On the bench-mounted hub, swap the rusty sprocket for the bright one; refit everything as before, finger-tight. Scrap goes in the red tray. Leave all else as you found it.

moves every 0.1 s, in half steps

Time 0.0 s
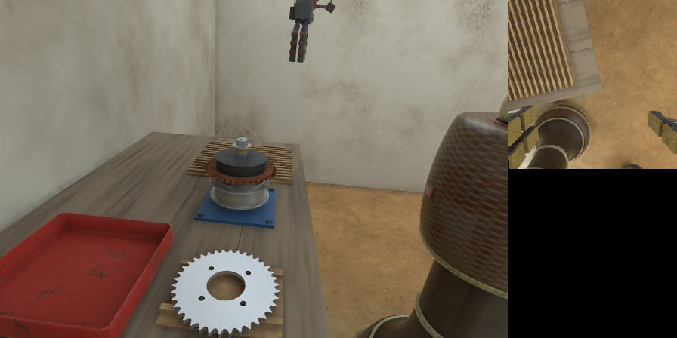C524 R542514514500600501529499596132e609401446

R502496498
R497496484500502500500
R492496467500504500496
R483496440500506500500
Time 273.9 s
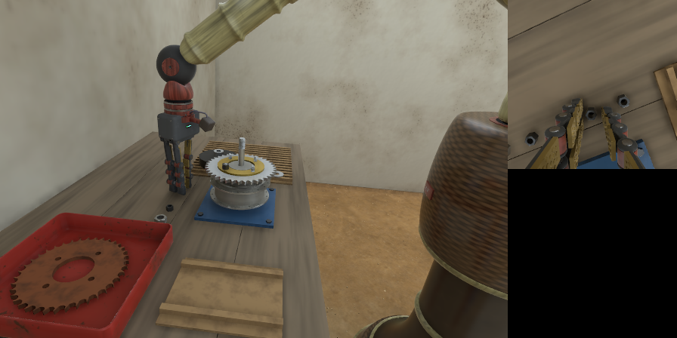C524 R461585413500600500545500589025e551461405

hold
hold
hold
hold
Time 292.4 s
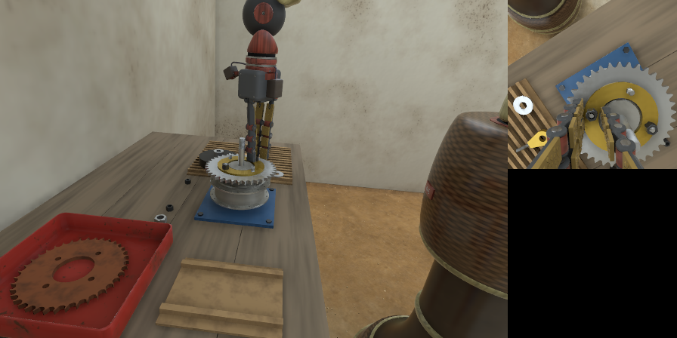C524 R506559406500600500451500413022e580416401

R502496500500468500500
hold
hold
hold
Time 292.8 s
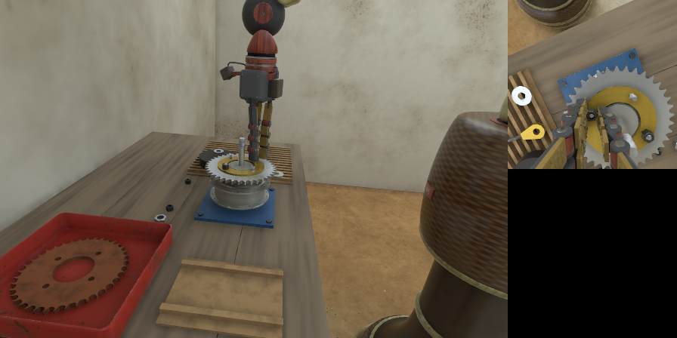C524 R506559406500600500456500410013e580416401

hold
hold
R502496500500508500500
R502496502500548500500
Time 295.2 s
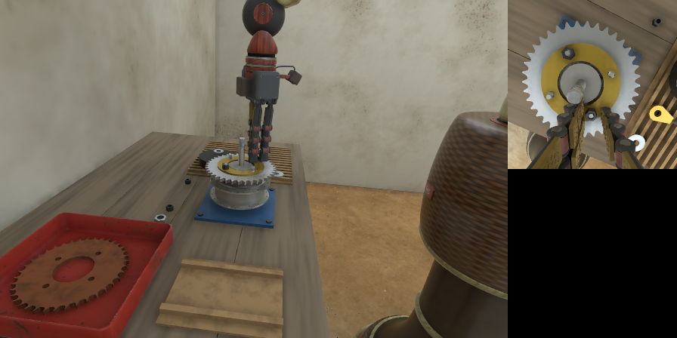C524 R506559407500600500453500588022e580416402

R504496499500376500500
R502496502498374500500
R502496502498374502500
R502496502498376502500
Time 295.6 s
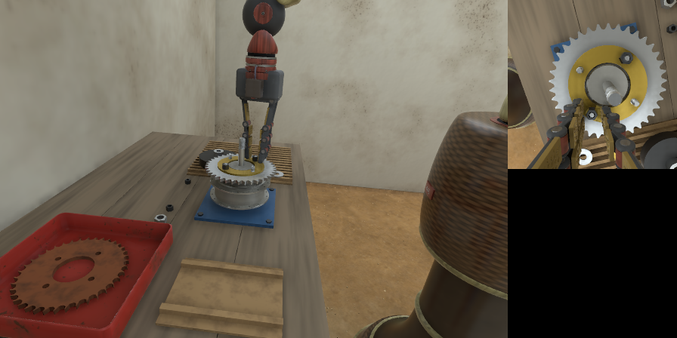C524 R506559406500600500402500521022e580416402

R504496501500376500500
R502496502500374500500
R502498500498374500500
R502498500498376500500
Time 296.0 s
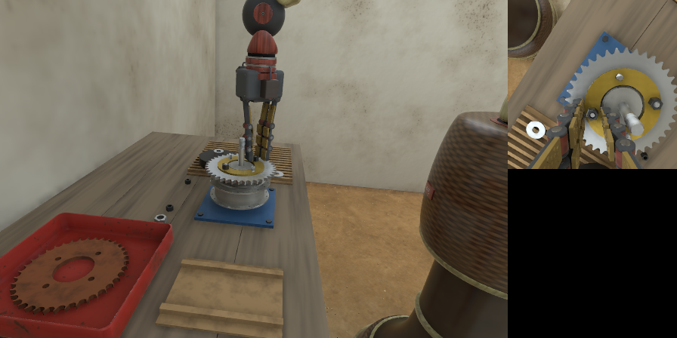C524 R506559406500600500421500438022e580416402

R502496500498384502487
R504496499500422502500
hold
R502496502500494500500
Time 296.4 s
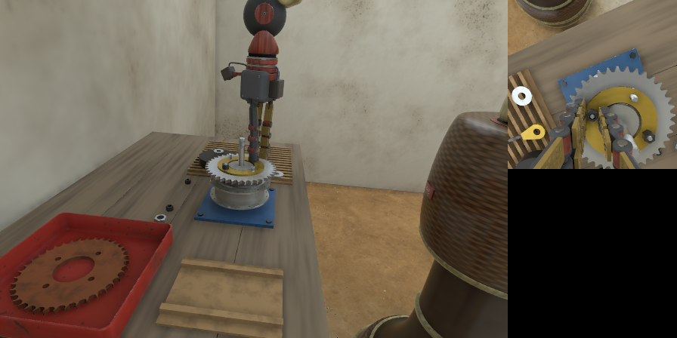C524 R506559406500600500456500410014e580416401

R500496502
hold
R500496502500510500500
R500496502500550500495
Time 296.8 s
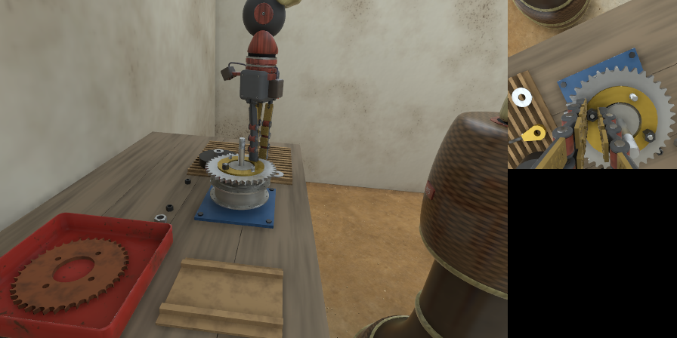C524 R506559406500600500452500412013e580416401

R502496502500594500500
R502496502500620500500
R502496502502626500500
R502496502502624500500
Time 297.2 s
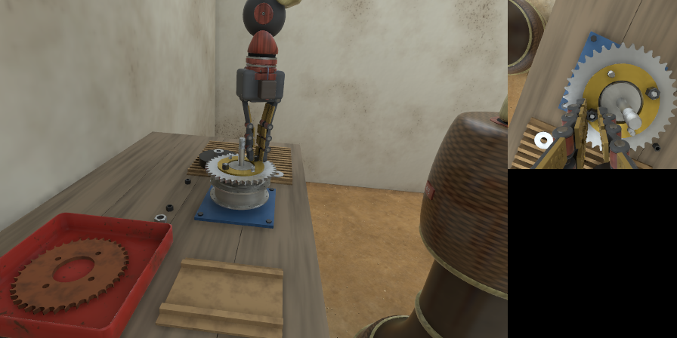C524 R506559406500600500403500475013e580416402

R502496502502624500500
R502496502500626500500
R502496502500626500500
R502496502500626500500
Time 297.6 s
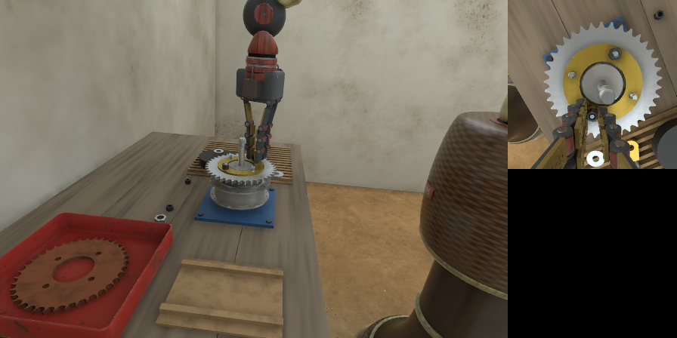C524 R506559406500600500418500558013e580416401

R504496501500624498500
R504496501500624498500
R504496501502618498510
R504496501500578500509
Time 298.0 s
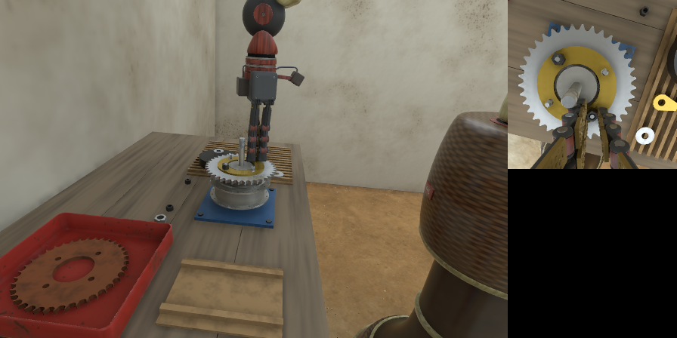C524 R505559406500600500487500599013e580416401

R504496501500532500500
hold
hold
hold
hold
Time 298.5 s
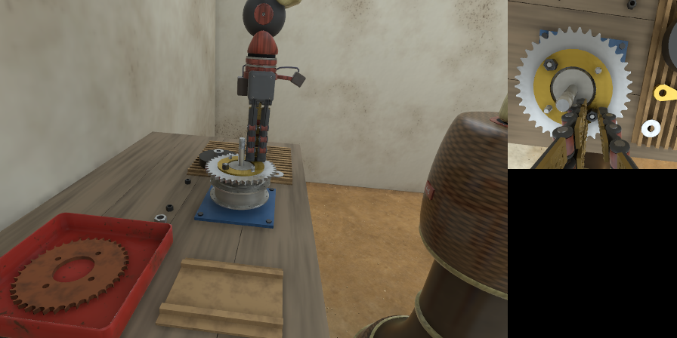C524 R505559406500600500493500600013e580416401

hold
hold
hold
hold
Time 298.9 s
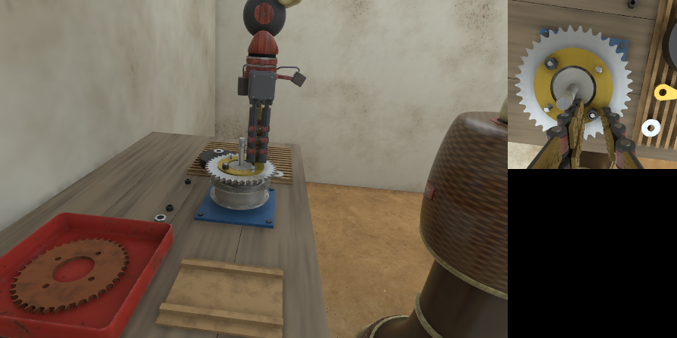C524 R506559406500600500493500600022e580416401

hold
hold
R502496502500452500500
R502496502500404500500
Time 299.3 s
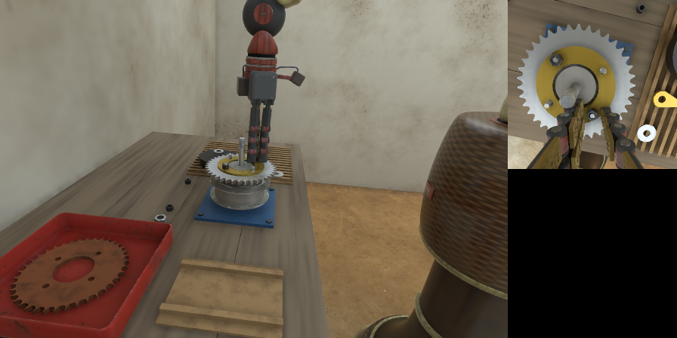C524 R506559406500600500473500596022e580416401

R502496500498376500500
R504496499498376500500
R504496501498374502500
R502498502500374502500
